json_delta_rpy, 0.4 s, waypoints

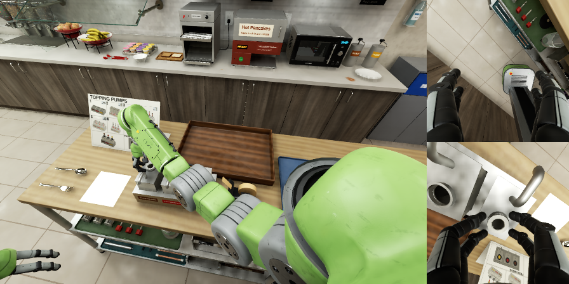R 656 -109 175, 3 1 -100, 24 97 2, 38, tips 19 -27 146, 18 27 146, -18 27 147, -18 -28 146. L 470 319 189, 0 0 -100, 0 -100 0, 126, tips 18 74 147, 18 -74 147, -18 -74 147, -18 74 147. Base. Head -35 45. Camera 101 -46 804, 58 -41 -71, -57 -82 0

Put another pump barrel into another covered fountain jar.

{"right": {"position": {"x": -15.7, "y": -61.2, "z": 24.8}, "rotation": {"roll": -0.2, "pitch": 0.6, "yaw": -6.0}, "grip": 0.30, "thumb": {"thumb_x": 0.0, "thumb_y": 0.2, "thumb_z": 0.0}, "index": {"index_x": 0.0, "index_y": 0.1, "index_z": -0.2}, "middle": {"middle_x": 0.0, "middle_y": 0.3, "middle_z": 0.2}, "ring": {"ring_x": 0.0, "ring_y": 0.6, "ring_z": 0.0}}, "left": {"position": {"x": 0.2, "y": -0.7, "z": 0.1}, "rotation": {"roll": 0.0, "pitch": -0.1, "yaw": 0.0}}, "head": {"pan": 0.2, "tilt": 0.1}}
